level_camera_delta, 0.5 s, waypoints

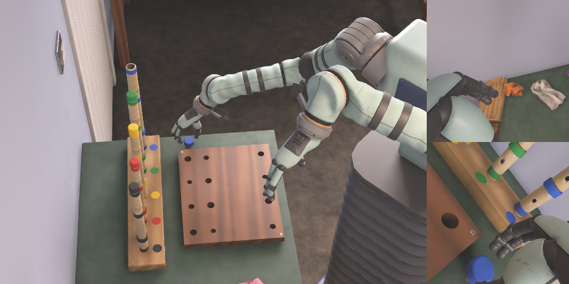R -92 1648 1394, 0 100 0, -97 0 -26, 40, tips 12 13 105, 20 66 106, 6 65 105. L 128 1071 803, 0 100 0, 69 0 73, 81, tips 13 10 103, 18 -89 104, 3 -90 105. Base. Camera 1668, -1 77 64, 100 1 0

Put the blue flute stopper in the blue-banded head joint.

R500516500500500500472t500509500i500488500m500490500 L500500500500500500500 B500500500
